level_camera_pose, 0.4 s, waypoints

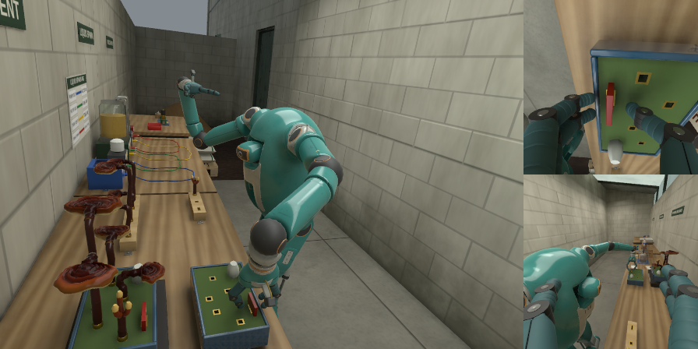R -258 128 1474, 54 7 -84, -84 -2 -55, 126, tips 0 -75 146, 12 74 147, -12 74 147. L 29 532 632, -6 94 33, -95 4 -29, 38, tips 0 28 146, 12 -28 147, -12 -27 147. Base. Camera 616, 3 31 95, 100 -10 0
R436532618554507416416498445126t500500500i500500500m500500500 L507633408494594533405504471038t500500500i500500500m500500500 B500500500

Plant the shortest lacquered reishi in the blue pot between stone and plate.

L505627409494594533405504470039
